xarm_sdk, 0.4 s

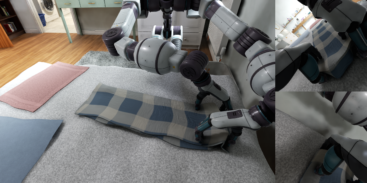R 819 256 22, 0 -6 -100, 9 99 -6, 74, tips 21 12 153, 30 106 154, 5 105 154. L 978 256 23, 10 -7 -99, 9 99 -6, 70, tips 23 -15 153, 30 -105 154, 6 -105 154. Camera 1357 73 544, -75 -20 -63, -22 97 -5
right.set_servo_cartesian([819.0, 255.8, 22.5, -176.8, 0.1, 175.0])
right.set_gripper_position(525)
right.move_thumb(21.2, 11.7, 153.4)
right.move_index(29.7, 105.9, 154.3)
right.move_middle(5.3, 105.5, 154.2)
left.set_servo_cartesian([978.2, 256.1, 23.4, -176.4, 5.9, 175.4])
left.set_gripper_position(499)
left.move_thumb(23.4, -14.7, 153.1)
left.move_index(29.7, -104.8, 153.8)
left.move_middle(6.0, -105.3, 154.2)

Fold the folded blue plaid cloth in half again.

right.set_servo_cartesian([820.7, 261.0, 15.4, -176.8, -0.2, 174.9])
right.set_gripper_position(294)
right.move_thumb(22.6, 35.0, 150.8)
right.move_index(29.7, 89.9, 153.8)
right.move_middle(5.9, 96.6, 153.6)
left.set_servo_cartesian([978.9, 261.7, 14.5, -176.3, 5.9, 175.4])
left.set_gripper_position(279)
left.move_thumb(23.3, -38.6, 150.1)
left.move_index(29.5, -86.4, 152.8)
left.move_middle(6.0, -95.7, 153.2)
